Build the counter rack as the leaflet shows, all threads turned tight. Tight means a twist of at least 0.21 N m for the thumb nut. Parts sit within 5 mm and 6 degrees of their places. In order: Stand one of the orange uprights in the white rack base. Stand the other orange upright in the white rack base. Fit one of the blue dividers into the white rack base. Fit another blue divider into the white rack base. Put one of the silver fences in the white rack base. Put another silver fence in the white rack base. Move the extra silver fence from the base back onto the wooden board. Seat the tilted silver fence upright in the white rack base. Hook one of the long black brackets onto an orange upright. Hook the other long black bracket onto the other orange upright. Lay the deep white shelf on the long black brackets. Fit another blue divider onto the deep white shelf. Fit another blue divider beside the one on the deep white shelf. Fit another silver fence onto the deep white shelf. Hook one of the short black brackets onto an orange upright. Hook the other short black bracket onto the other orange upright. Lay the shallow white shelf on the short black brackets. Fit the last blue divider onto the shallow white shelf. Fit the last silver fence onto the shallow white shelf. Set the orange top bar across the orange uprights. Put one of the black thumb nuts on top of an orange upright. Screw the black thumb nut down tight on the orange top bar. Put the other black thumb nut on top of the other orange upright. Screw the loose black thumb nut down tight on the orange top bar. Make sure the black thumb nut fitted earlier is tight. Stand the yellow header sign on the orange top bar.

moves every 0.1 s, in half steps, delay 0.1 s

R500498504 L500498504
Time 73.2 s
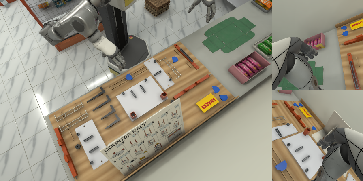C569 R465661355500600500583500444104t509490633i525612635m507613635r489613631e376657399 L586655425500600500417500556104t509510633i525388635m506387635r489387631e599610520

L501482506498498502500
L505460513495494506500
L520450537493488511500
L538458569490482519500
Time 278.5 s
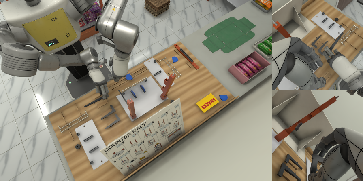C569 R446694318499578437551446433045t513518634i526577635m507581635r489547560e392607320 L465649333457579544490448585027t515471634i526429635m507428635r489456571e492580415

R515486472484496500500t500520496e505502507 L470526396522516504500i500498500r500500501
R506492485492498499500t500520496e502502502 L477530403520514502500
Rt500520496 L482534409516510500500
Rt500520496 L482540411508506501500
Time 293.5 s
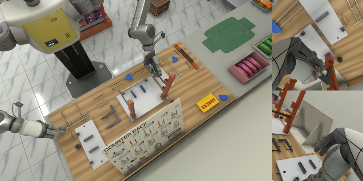C569 R395685269539592500588463471057t513514634i526587636m506588636r489544572e273621297 L526681344546531417529406481000t519448631i527442636m505440636r488453560e510613461

L500498504500500500500
hold
hold
L498498500493500507500
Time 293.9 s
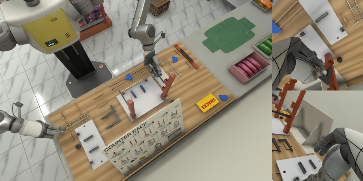C569 R395685269539592500588463471057t513514634i526587636m506588636r489544572e273621297 L527681344546531417529406481000t519448631i527442636m505440636r488453560e510613462

L498500500488498515500
L500502500484498520500
L500504500479498524500
L500504502477498526500
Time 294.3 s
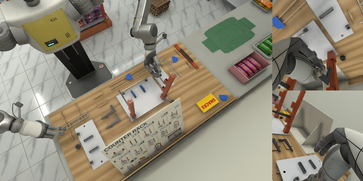C569 R395685269539592500588463471057t513514634i526587636m506588636r489544572e273621297 L527682343544529415540409490000t519448631i527442636m505440636r488453560e510614464

L500502502477498526500
L500502500479498526500
L500502500479496526500
L500502500481498522500
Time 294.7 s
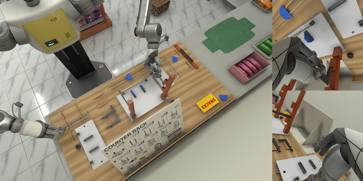C569 R395685269539592500588463471057t513514634i526587636m506588636r489544572e273621297 L527683343541523412557418505000t519448631i527442636m505440636r488453560e509615468

L500502500484498518500
hold
L498500502
hold
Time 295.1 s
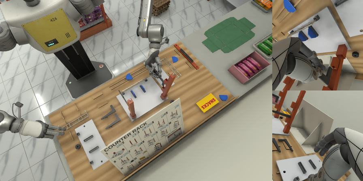C569 R395685269539592500588463471057t513514634i526587636m506588636r489544572e273621297 L527683343540519410565425513000t519448631i527442636m505440636r488453560e509616469

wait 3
L496498502
hold
hold
L498500500
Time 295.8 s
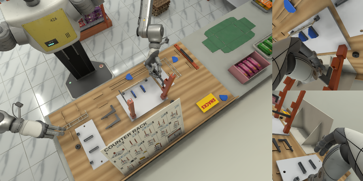C569 R395685269539592500588463471057t513514634i526587636m506588636r489544572e273621297 L527683343540519410565425512000t519448631i527442636m505440636r488453560e509616469

hold
L498498500
L503498494498500502500
L507500489
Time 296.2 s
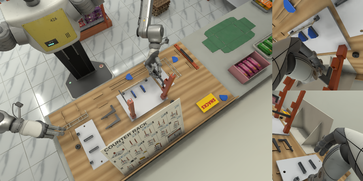C569 R395685269539592500588463471057t513514634i526587636m506588636r489544572e273621297 L527684343540519410565425512000t519448631i527442636m505440636r488453560e509616469

L508502487
L507500489
L503498494498500500500
L500498500
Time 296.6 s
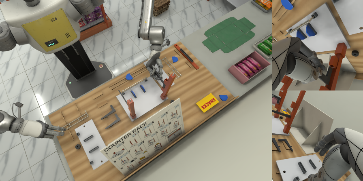C569 R395685269539592500588463470057t513514634i526587636m506588636r489544572e273621297 L529684340539519410566426513000t519448631i527442636m505440636r488453560e510616466

hold
hold
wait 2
L498500502
L500504502502502498500
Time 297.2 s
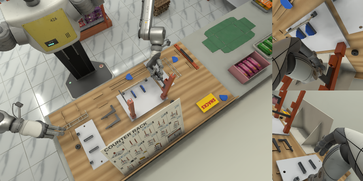C569 R395685269539592500588463471057t513514634i526587636m506588636r489544572e273621297 L529684339539518410565426514000t519448631i527442636m505440636r488453560e510616466

L500508502
L498508502
L498508502
L498508502
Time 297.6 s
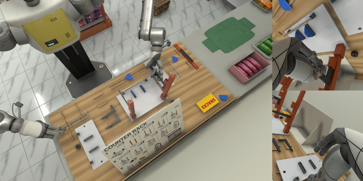C569 R395685269539592500588463470057t513514634i526587636m506588636r489544572e273621297 L529686340539519410565425512000t519448631i527442636m505440636r488453560e510616465

L498508502
L498508500
L498510500t504487494m501510495
L500498500
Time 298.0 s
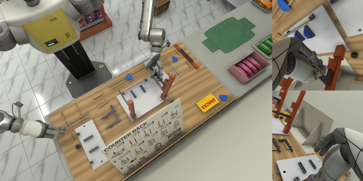C569 R395685269539592500588462471057t513514634i526587636m506588636r489544572e273621297 L529688340539519410565425512000t519448631i527442636m505440635r488453560e511618465

hold
hold
hold
Lt504487494
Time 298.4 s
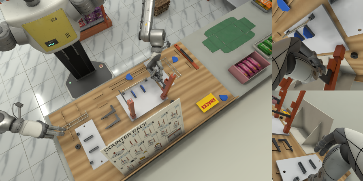C569 R395685269539592500588463470057t513514634i526587636m506588636r489544572e274621297 L529688339539519410565425512000t519448631i527442636m506440636r488453560e511618464

Lt504487494
Lt504487494
L502500502496502504500t504487494
L502502504491504505500t504487494
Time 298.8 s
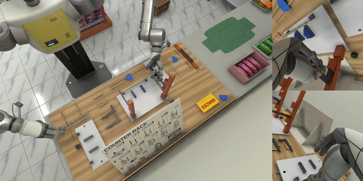C569 R395685269539592500588463471057t513514634i526587636m506588636r489544572e273621297 L529688340539519410565425512000t519448631i527442636m506440636r488453560e511617465

L500502502494502503500t505487494
L498508502t505487494m500512494
L498508502t505487494
L498510502t505487494
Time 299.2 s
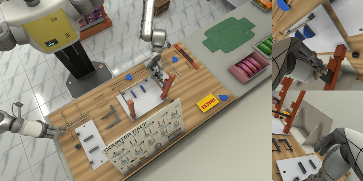C569 R395685269539592500588463471057t513514634i526587636m506588636r489544572e273621297 L529689340537516408567427514000t519448631i527442636m506439636r488453560e511617464

L498510502t505487494
L498510502t505487494
L498508502t505487494
L498510502t505487494
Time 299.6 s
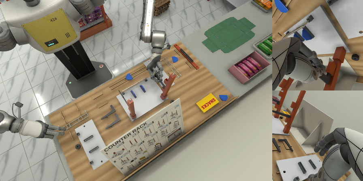C569 R395685269539592500588463471057t513514634i526587636m506588636r489544572e273621297 L529691340537516408567427514000t519448631i527442636m506439636r488453560e511618463

L500510502t506487494
L500510502t506487494
Lt506487494
Lt506487494
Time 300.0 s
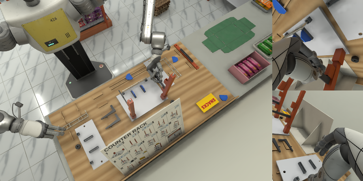C569 R395685269539592500588462471057t513514634i526587636m506588636r489544572e273621297 L530694340537517408567427514000t519448631i527442636m506439636r488453560e512619462

Lt506487494
Lt506487494
Lt505490496i497509497m500509496
Lt502497499i499503499m500503499
Lt500501500i500500499m500499500
Li500499500
Lt500501500
Lt500501500i499500500m500500499
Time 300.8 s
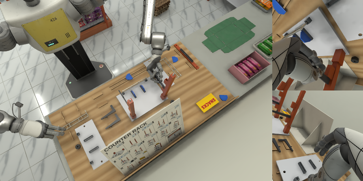C569 R395685269539592500588463471057t513514634i526587636m506588636r489544572e273621297 L530694340537516408567427514000t519450632i528440636m506437637r488453560e512619462

Lt499503500i499498499m500498499
Lt498511501i499493499m500494499r500502503
Lt497519502i500489500m501491499r501503507
Lt496521502i499489500m501489499r501503507
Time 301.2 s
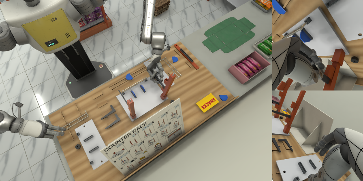C569 R395685269539592500588463471057t513514634i526587636m506588636r489544572e273621297 L530694340537516408567427514006t518456632i526436636m506433636r489454562e512619462

Lt498513502i499492500m500494500r500501507
Lm500499500
Lr500500503
hold
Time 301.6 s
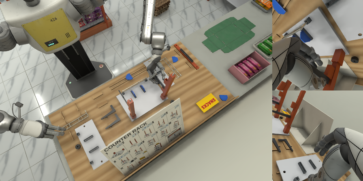C569 R395685269539592500588463471057t513514634i526587636m506588636r489544572e273621297 L530694340537516408567427514031t515473634i525426636m507426635r489456570e512619462

hold
Li500501500r500500501
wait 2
L489500511e502514514
L481500524e498526534
L473500541e492528549
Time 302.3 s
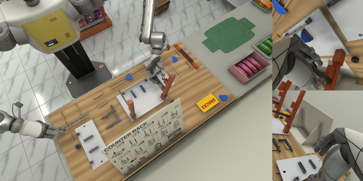C569 R395685269539592500588463470057t513514634i526587636m506588636r489544572e273621297 L529694340537516409567427514030t515473635i525427636m507426635r489456572e512620464

L468498551e486522553
L461500560e481514560
L459500562e477512558
L464500554e480504550
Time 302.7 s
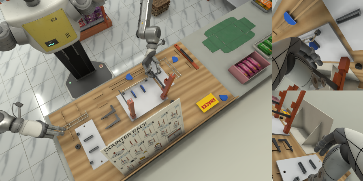C569 R395685269539592500588463471057t513514634i526587636m506588636r489544572e273621297 L522694352537517409567427514030t515473635i525427636m507426635r489456572e508624476

L471502543e484504536
L476502535e487504529
L483502522
hold
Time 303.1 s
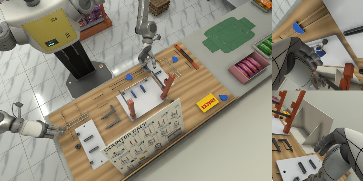C569 R395685269539592500588463470057t513514634i526587636m506588636r489544572e273621297 L517694361537517409567427514030t515473635i525427636m507426635r489456572e504624485

hold
hold
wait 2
L498498504
L497500506
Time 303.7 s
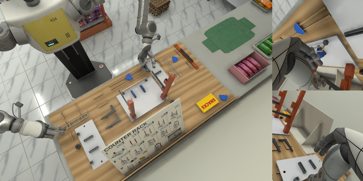C569 R395685269539592500588463471057t513514634i526587636m506588636r489544572e274621297 L516694361537517409567427514030t515473635i525427636m507426635r489456572e504625486

hold
hold
L498498502
hold
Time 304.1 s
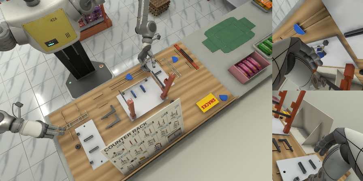C569 R395685269539592500588463471057t513514634i526587636m506588636r489544572e274621297 L516694361537516409567427514030t515473635i525427636m507426635r489456572e504625487

L495492509
L488480521
L485476524e484474518
L488480521e488486515
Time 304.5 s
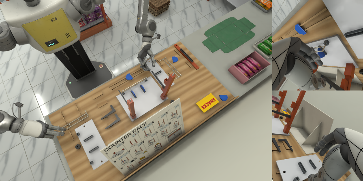C569 R395685269539592500588463471057t513514634i526587636m506588636r489544572e274621297 L516692363537517409567427514030t515473635i525427636m507426635r489456572e502622488

L490488515e489496511
L491490509e493496509
L491490509e493500509
L491488511e493500509
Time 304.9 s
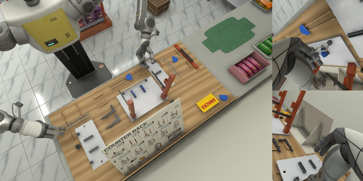C569 R395685269539592500588463470057t513514634i526587636m506588636r489544572e274621297 L514689365537517409567427514030t515473635i525427636m507426635r489456572e500619490

L492486513e493500509
L492488513e493498509
hold
hold
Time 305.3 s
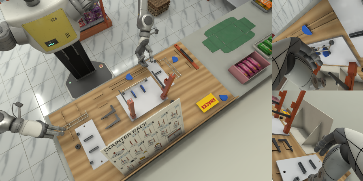C569 R395685269539592500588463471057t513514634i526587636m506588636r489544572e274621297 L513688367537517409567427514030t515473635i525427636m507426635r489456572e499619492

hold
L500496504
hold
hold
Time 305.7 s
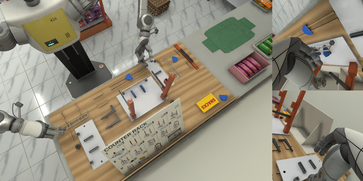C569 R395685269539592500588463470057t513514634i526587636m506588636r489544572e274621297 L513687367537516409567427514030t515473635i525427636m507426635r489456572e498619492

Li500499500
Lt499505501i500492502m500496501r500501502
Lt497518502i500481502m500485502r500501519
Lt495530500i500470500m500478502r498484546
Lt495530498i499471498m500468500r498450556
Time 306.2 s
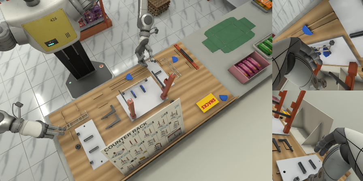C569 R395685269539592500588463471057t513514634i526587636m506588636r489544572e274621297 L513687367537516409567427514036t514475635i526422637m507424636r489457573e498619492

Lt497521497i499483498m500475499r499436539
Li499491498m500484498r501451513
Li500497499r502476500
Lr501489498
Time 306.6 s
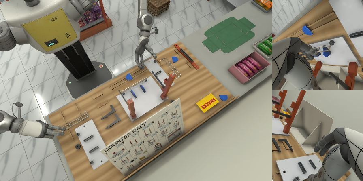C569 R395685269539592500588463471057t513514634i526587636m506588636r489544572e274621297 L513687367537516409567427514104t509509633i525390636m507389636r488398633e498619492

L498490502
L496470504
L495454507
L495436511r500499500
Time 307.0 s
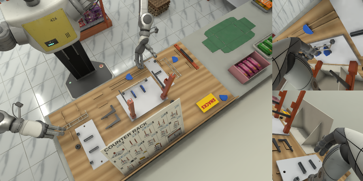C569 R395685269539592500588463471057t513514634i526587636m506588636r489544572e274621297 L512685367537516409567427514104t509510633i525388635m507387636r489388631e498619493

L493416511e486512531
L493404511e488524533
L495398509e491526525
L495402509e496526518
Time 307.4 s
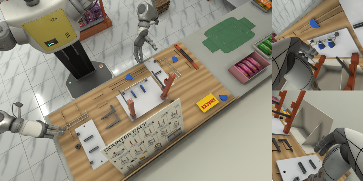C569 R395685269539592500588463470057t513514634i526587636m506588636r489544572e274621297 L512672369537516409567427514104t509510633i525388635m507387636r489387631e495622500

L493406509e501526510
L493418507
L493432507
L493446505
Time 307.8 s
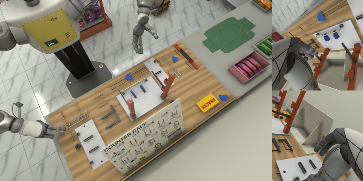C569 R395685269539592500588463471057t513514634i526587636m506588636r489544572e274621297 L511650371537517409567427514104t509510633i525388635m507387636r489387631e494626502

L496460504
L498478502
hold
hold
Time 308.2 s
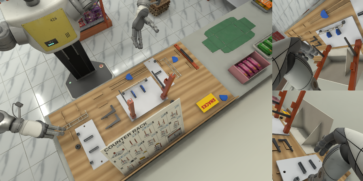C569 R395685269539592500588463471057t513514634i526587636m506588636r489544572e274621297 L510642372537517409567427514104t509510633i525388635m507387636r489387631e494626502

hold
hold
hold
L498496500
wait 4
L496496500498500502500
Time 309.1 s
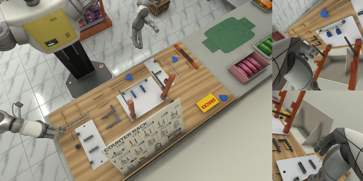C569 R395685269539592500588463471057t513514634i526587636m506588636r489544572e274621297 L510642371537516409567427514104t509510633i525388635m507387636r489387631e495626502

L494490497495500506500
L493484493491500507500
L493478491489498511500
L491472487486498515500e507510495
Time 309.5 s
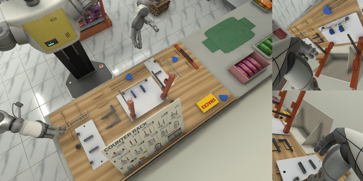C569 R395685269539592500588463471057t513514634i526587636m506588636r489544572e274621297 L509640370537514408570431517104t509510633i525388635m507387636r489387631e495626502

L492466485482498516500e509518493
L492460483478496520500e509520493
L492456481477496524500e511520491
L492452479475496527500e512518487
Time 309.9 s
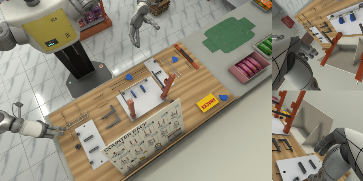C569 R395685269539592500588463471057t513514634i526587636m506588636r489544572e274621297 L508632366538507408578444528104t509510633i525388635m507387636r489387631e496629501

L495448477475496529500e514520485
L499444478474494533500e516524484
L502442478472494535500
L507444477471494539500
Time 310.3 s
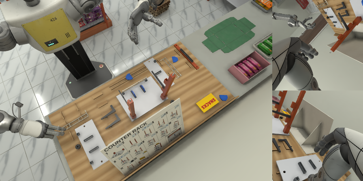C569 R395685269539592500588463470057t513514634i526587636m506588636r489544572e274621297 L508621361541499409587470539104t509510633i525388635m507387636r489387631e499633498

L509444475473494541500
L511446471477494544500
L514450469479494546500
L516458468481494546500
